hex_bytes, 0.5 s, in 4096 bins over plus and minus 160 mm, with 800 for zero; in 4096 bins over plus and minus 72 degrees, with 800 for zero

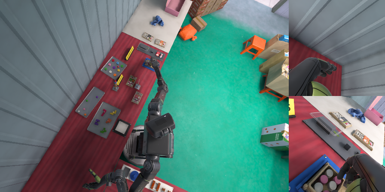R 312 1737 1018, -10 99 7, 16 -5 99, 12, tips 18 28 107, 17 66 108, 6 43 72, -10 40 64, -21 39 58. L -198 1336 -131, -90 17 39, 29 -42 86, 96, tips 15 12 123, 21 -106 124, 4 -106 125, -13 -107 122, -28 -104 102. Base. Camera 1761, 13 93 33, 99 -14 0

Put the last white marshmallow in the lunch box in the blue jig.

80C7F57C680D7F8801B337E773F8407E88D085B8008008008018028187FB7FD812800800800800800800000800800800800800800800800800800800800800800800800800800
